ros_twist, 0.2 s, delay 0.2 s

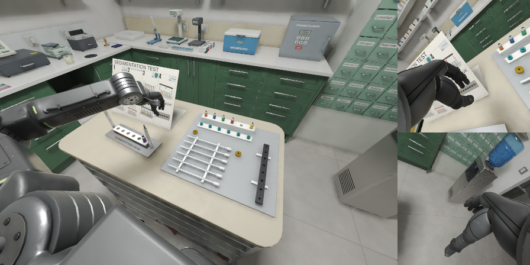R 416 -340 1116, 0 0 -100, 88 -48 0, 81, tips 13 -10 103, 18 89 104, 3 90 105, -11 90 102, -24 88 86. L 471 424 1039, 15 4 -99, -95 -28 -16, 22, tips 12 -22 104, 20 -57 106, 6 -57 105, -9 -34 55, -18 -32 50. Base. Head 29 45. Camera 123 40 1397, 62 35 -70, 49 -87 0

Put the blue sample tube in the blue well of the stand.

right_twist: {linear: {x: 0.000, y: 0.000, z: 0.000}, angular: {x: 0.00, y: 0.00, z: 0.00}}
right_gripper: {position: 0.081}
right_thumb: {thumb_x: 0.000, thumb_y: 0.000, thumb_z: 0.000}
right_index: {index_x: 0.000, index_y: 0.000, index_z: 0.000}
right_middle: {middle_x: 0.000, middle_y: 0.000, middle_z: 0.000}
right_ring: {ring_x: 0.000, ring_y: 0.000, ring_z: 0.000}
right_little: {little_x: 0.000, little_y: 0.000, little_z: 0.000}
left_twist: {linear: {x: 0.202, y: -0.129, z: -0.041}, angular: {x: 0.01, y: 0.10, z: -0.40}}
left_gripper: {position: 0.022}
left_thumb: {thumb_x: 0.000, thumb_y: 0.000, thumb_z: 0.000}
left_index: {index_x: 0.000, index_y: 0.000, index_z: 0.000}
left_middle: {middle_x: 0.000, middle_y: 0.000, middle_z: 0.000}
left_ring: {ring_x: 0.000, ring_y: 0.000, ring_z: 0.000}
left_little: {little_x: 0.000, little_y: 0.000, little_z: 0.000}
cmd_vel: {linear: {x: 0.000, y: 0.000}, angular: {z: 0.00}}
head: {pan: 0.00, tilt: 0.00}
